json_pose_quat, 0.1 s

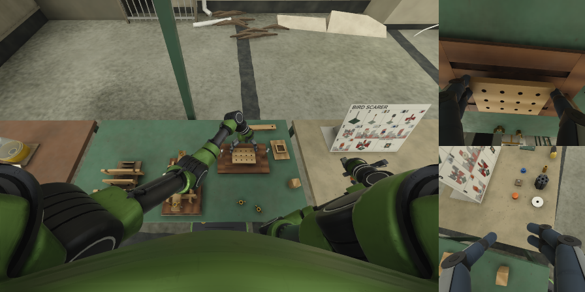R 303 -560 242, 16 -50 -85, -95 -31 0, 50, tips 0 -34 146, 12 33 147, -12 33 147. L 507 -143 56, -28 -1 -96, 0 -100 1, 126, tips 0 73 145, 12 -74 146, -12 -73 146. Base. Head 0 62. Camera 98 -2 875, 47 0 -88, 0 -100 0
{"right": {"position": [0.303, -0.560, 0.242], "rotation": [0.162, 0.778, -0.565, 0.222], "gripper": 0.050, "thumb": [0.000, -0.034, 0.146], "index": [0.012, 0.033, 0.147], "middle": [-0.012, 0.033, 0.147]}, "left": {"position": [0.507, -0.143, 0.056], "rotation": [0.003, 0.990, 0.000, -0.141], "gripper": 0.126, "thumb": [0.000, 0.073, 0.145], "index": [0.012, -0.074, 0.146], "middle": [-0.012, -0.073, 0.146]}, "base": [0.000, 0.000, 0.000], "head": [0.002, 1.080]}

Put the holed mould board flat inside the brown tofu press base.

{"right": {"thumb": [0.000, -0.034, 0.145], "index": [0.012, 0.033, 0.146], "middle": [-0.012, 0.033, 0.146]}, "left": {"position": [0.505, -0.140, 0.054], "gripper": 0.114, "thumb": [0.000, 0.050, 0.150], "index": [0.012, -0.055, 0.151], "middle": [-0.012, -0.053, 0.151]}}
